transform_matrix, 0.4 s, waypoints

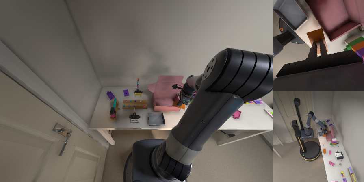R 399 -170 173, 0 1 -100, 94 -35 -1, 13. Base. Head 0 49. Camera 19 153 752, 66 0 -75, 0 -100 0
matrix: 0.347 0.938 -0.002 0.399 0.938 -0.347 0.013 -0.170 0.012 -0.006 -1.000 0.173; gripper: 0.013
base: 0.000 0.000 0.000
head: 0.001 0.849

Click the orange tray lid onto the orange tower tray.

matrix: 0.245 0.969 0.002 0.389 0.969 -0.245 -0.001 -0.314 0.000 0.002 -1.000 0.133; gripper: 0.000
head: 0.004 0.850
